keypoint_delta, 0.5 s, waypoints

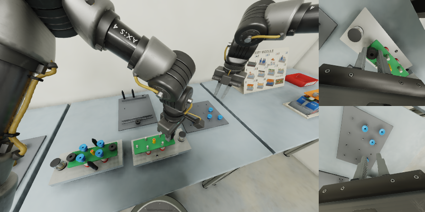R 290 308 411, 0 100 0, 77 0 -64, 24. L 46 388 237, 0 100 0, -66 0 -75, 25. Base. Head 1 43. Camera 1352, 0 68 73, 100 0 0

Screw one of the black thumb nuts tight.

R501500500498500500498500500 L500499500510500539490500462 B500500500 E499500
